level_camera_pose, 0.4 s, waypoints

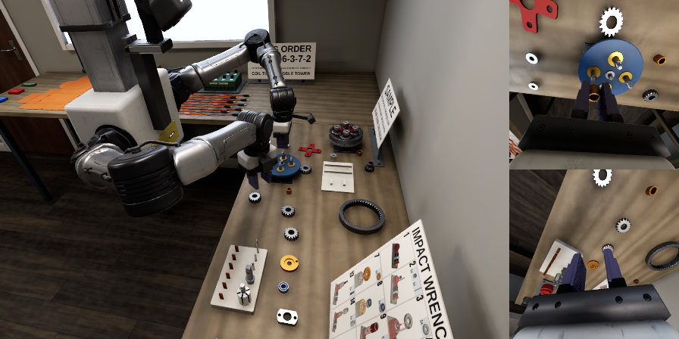R -29 548 664, 1 100 0, 82 -1 57, 32. L 55 613 947, 0 100 0, -22 0 -97, 17. Base. Camera 727, -5 61 79, 100 8 0
R493637416501600500582499557032 L514653487500600500478500403017 B500500500

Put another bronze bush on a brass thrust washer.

L514655487500600499478499403011
